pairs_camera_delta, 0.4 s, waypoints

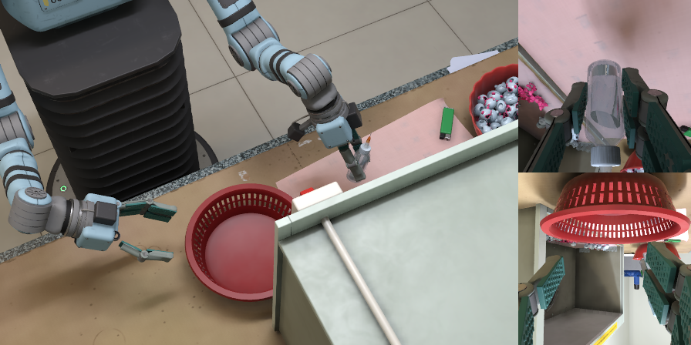R -167 109 1301, 89 20 40, -4 -86 52, 72. L 185 -14 1394, 43 64 63, 1 -71 71, 30. Camera 1304, -1 -52 -86

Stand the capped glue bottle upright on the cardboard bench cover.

L: position x=+66 y=-24 z=+44 rotation rx=+9.3 ry=+18.8 rz=+8.6 grip=-30
